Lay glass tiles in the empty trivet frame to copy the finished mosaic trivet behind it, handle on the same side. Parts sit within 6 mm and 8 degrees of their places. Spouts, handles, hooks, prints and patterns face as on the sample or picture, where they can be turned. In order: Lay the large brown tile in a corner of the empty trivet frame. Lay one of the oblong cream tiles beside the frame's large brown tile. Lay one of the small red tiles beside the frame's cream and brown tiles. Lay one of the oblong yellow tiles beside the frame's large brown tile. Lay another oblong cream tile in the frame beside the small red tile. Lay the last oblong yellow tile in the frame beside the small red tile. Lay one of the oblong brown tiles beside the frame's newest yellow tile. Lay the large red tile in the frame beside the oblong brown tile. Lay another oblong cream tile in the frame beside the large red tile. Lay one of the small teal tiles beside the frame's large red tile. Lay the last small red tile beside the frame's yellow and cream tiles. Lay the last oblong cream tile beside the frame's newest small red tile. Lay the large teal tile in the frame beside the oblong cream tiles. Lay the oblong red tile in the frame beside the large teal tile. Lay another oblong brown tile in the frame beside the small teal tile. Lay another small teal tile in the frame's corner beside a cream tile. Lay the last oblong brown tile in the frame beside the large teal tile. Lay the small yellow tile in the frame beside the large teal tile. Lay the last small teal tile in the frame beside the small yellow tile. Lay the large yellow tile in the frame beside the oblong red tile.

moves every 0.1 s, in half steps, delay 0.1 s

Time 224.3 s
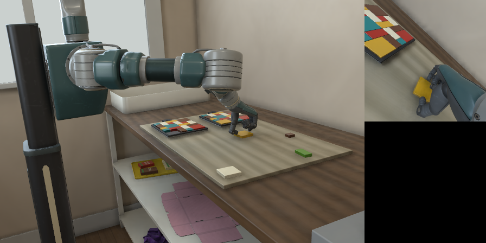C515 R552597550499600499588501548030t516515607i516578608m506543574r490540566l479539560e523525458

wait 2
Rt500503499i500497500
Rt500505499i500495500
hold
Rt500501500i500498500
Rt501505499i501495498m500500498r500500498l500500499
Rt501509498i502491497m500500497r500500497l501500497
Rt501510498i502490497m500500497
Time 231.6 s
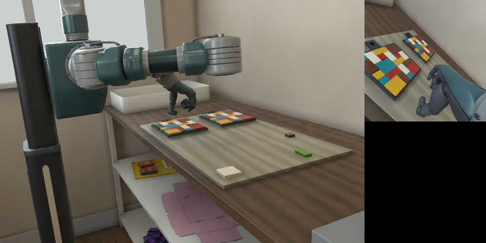C515 R499573550499600502580500560031t516515608i516579608m506544574r490540566l479539560e525517469

R565480420499466497500
R561484425499470497500
R552490437499474497500
R543494451499478497500
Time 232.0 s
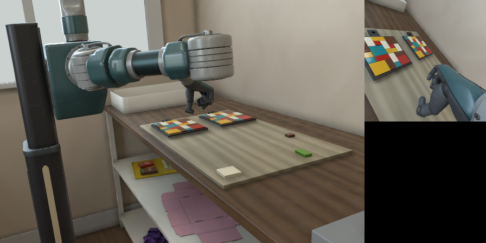C515 R512569534500600501564499576031t516515608i516579608m506544574r490540566l479539560e515514436

R529498467499484497500
R517500480498492499500
R505500491
hold
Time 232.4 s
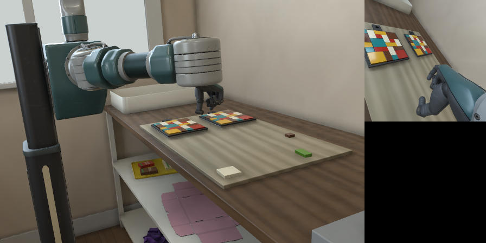C515 R518569528500600500557500582031t516515608i516579608m506544574r490540566l479539560e508515425

hold
hold
hold
hold
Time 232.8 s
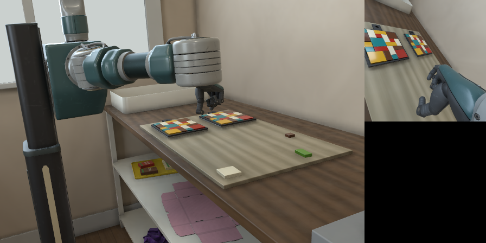C515 R518569528500600500557500582031t516515608i516579608m506544574r490540566l479539560e507515424

hold
hold
hold
hold
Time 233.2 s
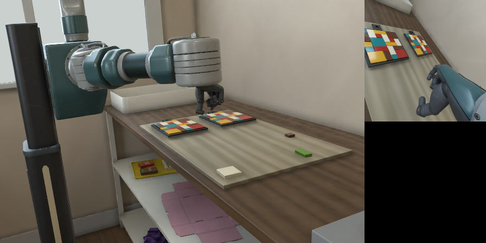C515 R518569528500600500557500582031t516515608i516579608m506544574r490540566l479539560e507515424

done
